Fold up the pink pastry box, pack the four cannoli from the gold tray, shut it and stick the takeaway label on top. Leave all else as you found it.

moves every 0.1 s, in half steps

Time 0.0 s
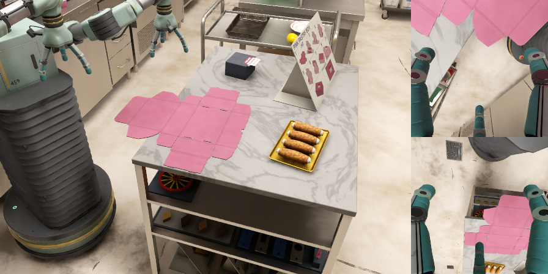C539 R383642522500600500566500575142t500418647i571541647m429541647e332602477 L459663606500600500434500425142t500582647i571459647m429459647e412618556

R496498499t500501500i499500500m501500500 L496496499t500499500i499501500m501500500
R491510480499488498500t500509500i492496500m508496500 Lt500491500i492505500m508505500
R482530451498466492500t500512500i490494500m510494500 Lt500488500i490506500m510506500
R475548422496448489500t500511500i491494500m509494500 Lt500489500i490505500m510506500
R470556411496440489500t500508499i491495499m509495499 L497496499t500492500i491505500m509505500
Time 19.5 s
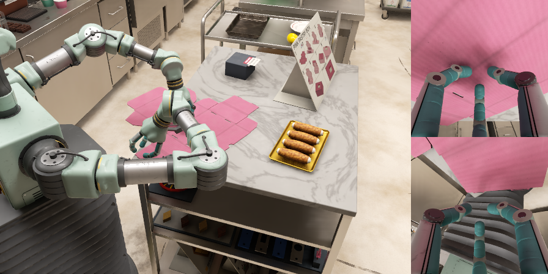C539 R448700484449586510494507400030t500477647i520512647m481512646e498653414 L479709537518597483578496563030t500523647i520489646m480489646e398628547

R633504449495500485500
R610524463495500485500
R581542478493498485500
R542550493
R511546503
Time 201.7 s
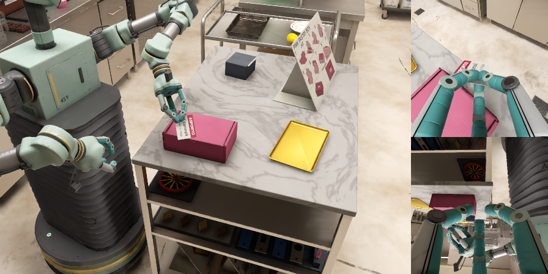C539 R430673443527573562431470566022t500481646i516509647m484510646e346649402 L478668486533563430428469438000t500506647i507497647m493495648e478616594

B500492513
B499487520
B499483526
B499478533
B500474540
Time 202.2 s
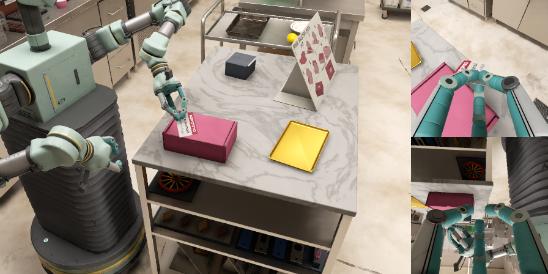C539 R434673443523573564427470561022t500481646i516509647m484510646e354649395 L478668489538563432432469434000t500506647i507497647m493495648e470616597

B500470546
B500467552
B500463557
B500459562
B500456567
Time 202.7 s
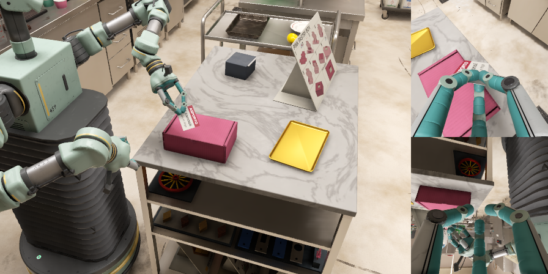C539 R444673444510573567416470545022t500481646i516509647m484510646e374649382 L478668498551563441447469421000t500506647i507497647m493495648e449616602

B501454572
B502451577
B504448582
L483494478502502499500t500492496m507507496 B502446582
B501445583
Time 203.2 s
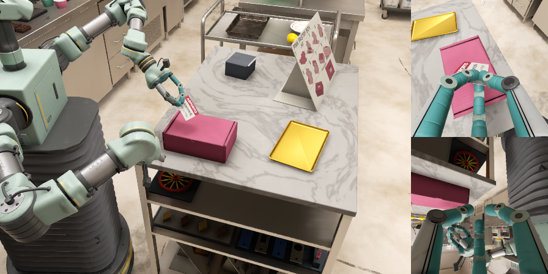C539 R458673449490573567407470520022t500481646i516509647m484510646e405649367 L476668511565563457471469410000t500506647i507497647m493495648e419614600

L495498497m508507495 B500444585
Lt500493496 B501444587
B501444588
Lt500492496 B501443589
B501443588
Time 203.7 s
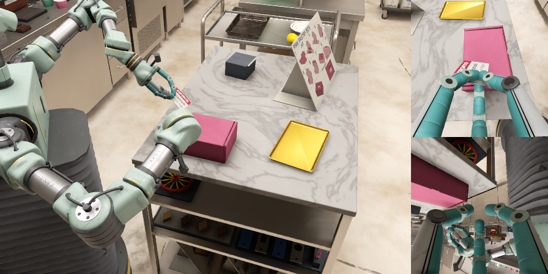C539 R470673459470573561405470489022t500481646i516509647m484510646e446649365 L468668523575563479500469405000t500506647i507497647m493495648e386615590

Lt500491496i492504495 B501443586
Lt500492496 B503443584
B505444583
B503448582
B501451579
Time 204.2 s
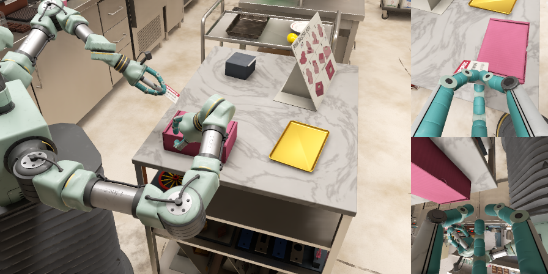C539 R480673472452573549413470461022t500481646i516509647m484510646e486648378 L459669532577563503530468410000t500506647i507497646m493495648e355617573

B499453574
B499455570
B499457567
B499461561
B499465555
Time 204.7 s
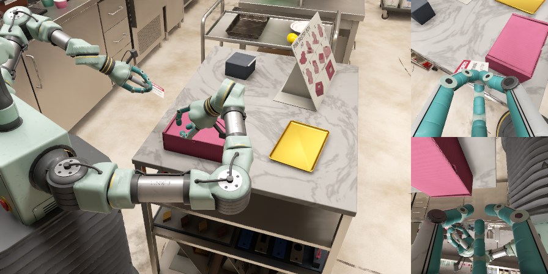C539 R482672481442573536425471440022t500481646i516509647m484510646e513648393 L446667534575563523551469420000t500506647i507497646m493495648e338616550

B500469550
B501471544
B500474538
B500479532
L489494497 B499484525
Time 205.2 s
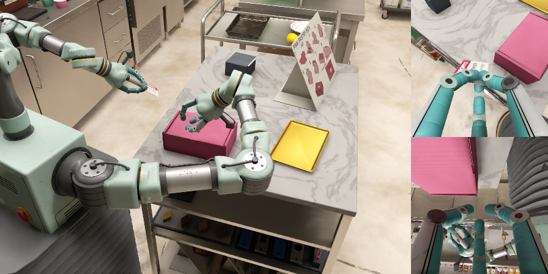C539 R486674490437573526436470430022t500481646i516509647m484510646e528649407 L442669536570564534563469428000t500506647i507497646m493495648e333616535

B499489518
B499493511
hold
hold
hold
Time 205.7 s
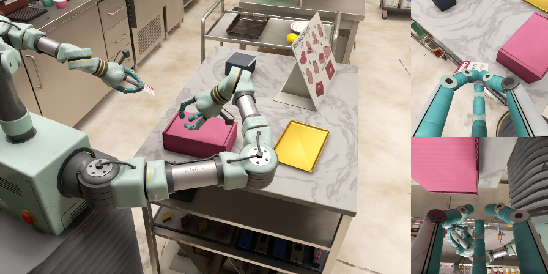C539 R485673492436573524438470427022t500481646i516509647m484510646e530649410 L440668537569563536565469431000t500506647i507497646m493495648e332616531

hold
hold
hold
hold
R521498502 L533498473500512500500
